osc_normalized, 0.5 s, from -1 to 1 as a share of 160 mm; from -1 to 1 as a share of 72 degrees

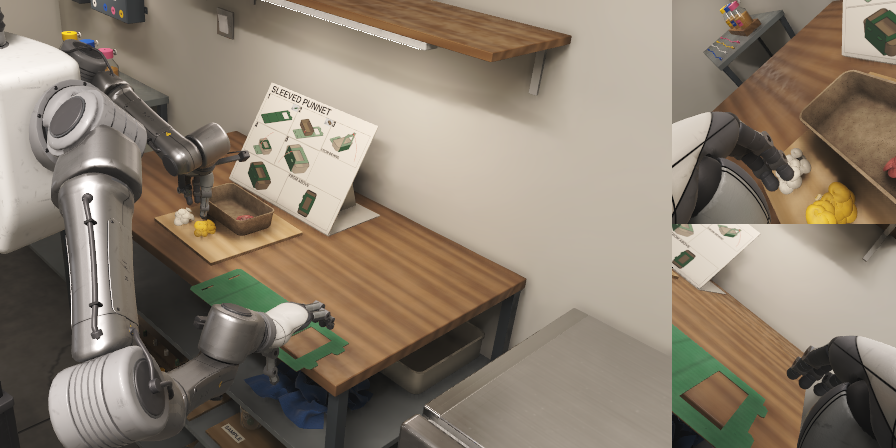R 319 -404 73, 40 -2 -91, 91 -6 41, 104, tips 8 -18 128, 25 121 130, 7 121 131, -11 122 127. L 588 94 96, 1 2 -100, -43 -90 -2, 59, tips 12 -13 134, 26 -88 135, 7 -88 136, -10 -43 71. Base. Camera -560 -1036 903, 74 48 -47, 57 -82 6

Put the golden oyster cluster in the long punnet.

[0.000, 0.000, 0.000, 0.000, 0.000, 0.000, -1.00, 0.000, 0.000, 0.000, 0.000, 0.000, 0.000, 0.000, 0.000, 0.000, 0.000, 0.000, 0.000, 0.088, 0.046, -0.374, -0.002, 0.007, 0.015, -0.14, 0.000, 0.000, 0.000, 0.000, 0.000, 0.000, 0.000, 0.000, 0.000, 0.000, 0.000, 0.000, 0.000, 0.000, 0.000]
